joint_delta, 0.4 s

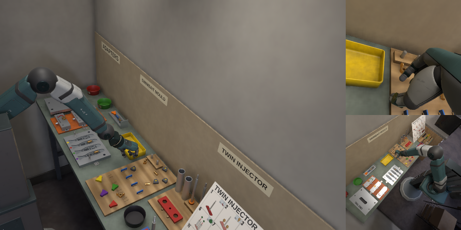R joints 103 44 104 -6 18, -52 -597 67, 17 -9 -98, -46 -89 0, 18, tips 15 24 125, 15 70 126, 7 44 74. Torso joints 628. Base. Camera -973 -79 1069, 63 -53 -57, -57 -81 12

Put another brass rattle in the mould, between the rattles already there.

R502500499500498499t500500500i500500500m500500500 B458500501
